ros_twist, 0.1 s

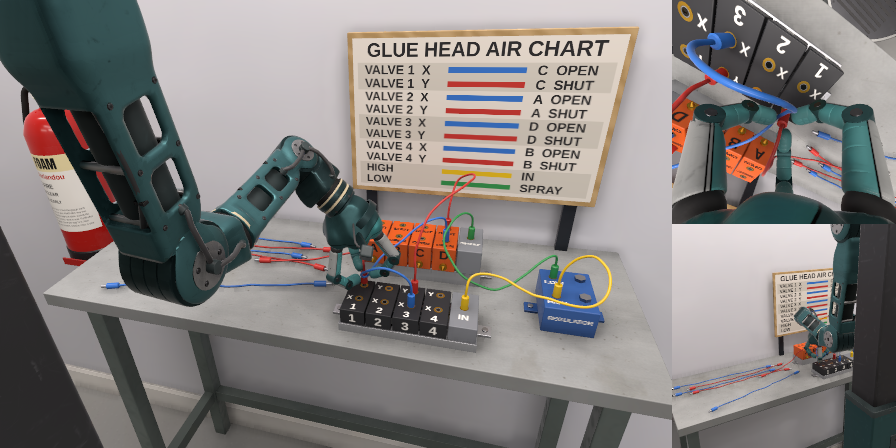R 429 -107 63, 15 -12 -98, -7 99 -13, 21, tips 0 -19 137, 16 9 136, -16 9 137. Base. Camera -189 -326 534, 80 35 -48, 37 -93 -5

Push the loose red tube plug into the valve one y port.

twist: {linear: {x: 0.003, y: -0.002, z: 0.001}, angular: {x: 0.00, y: 0.03, z: 0.02}}
gripper: {position: 0.021}
thumb: {thumb_x: 0.000, thumb_y: 0.000, thumb_z: 0.000}
index: {index_x: 0.000, index_y: 0.000, index_z: 0.000}
middle: {middle_x: 0.000, middle_y: 0.000, middle_z: 0.000}
cmd_vel: {linear: {x: 0.000, y: 0.000}, angular: {z: 0.00}}
